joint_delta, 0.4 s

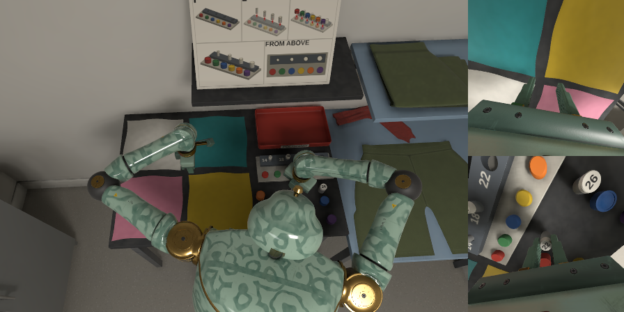R joints 126 18 -116 109 123 -78 133, 476 -51 45, 1 0 -100, -45 -89 -1, 21. L joints 111 78 -89 124 132 -115 12, 439 356 96, 0 0 -100, -95 -31 0, 43. Torso joints 171. Base. Camera -35 61 1197, 45 12 -89, 26 -96 0

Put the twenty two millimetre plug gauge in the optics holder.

R516498521394583434415479 L500499500499500500500500
